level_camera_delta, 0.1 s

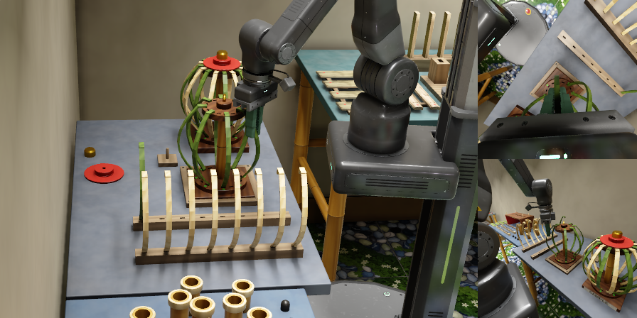R 77 795 1667, 0 100 0, -59 0 -81, 10. Base. Camera 1742, 3 46 89, 100 -5 0

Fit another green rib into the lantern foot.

R500504500500500500490 B500500500
